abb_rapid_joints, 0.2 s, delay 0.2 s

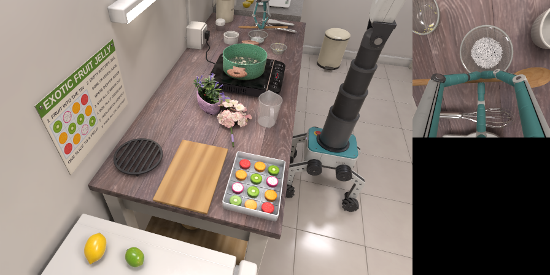R joints 59 50 -67 100 77 -92 85, 553 -268 79, -9 8 -99, 78 -62 -12, 5, tips 0 -6 198, 5 2 199, -14 8 199. Torso joints 500. Base. Camera 413 1464 808, 20 -69 -69, -96 -27 0
MoveAbsJ [59.0,49.7,-67.3,100.0,77.3,-91.7,84.7], vmax, fine, tool0;
g_MoveTo 5.3;
Set_thumb [0.0,-6.1,198.1];
Set_index [4.7,1.5,198.8];
Set_middle [-13.9,8.0,199.5];
Set_torso [500.1];
Set_base [0.0,0.0,0.0];

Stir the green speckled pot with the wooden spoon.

MoveAbsJ [63.1,40.4,-62.0,93.8,89.5,-98.1,100.4], vmax, fine, tool0;
g_MoveTo 0.0;
Set_thumb [0.0,1.9,195.2];
Set_index [-7.3,-2.0,194.5];
Set_middle [1.3,-1.9,193.4];
Set_base [0.0,0.1,0.0];
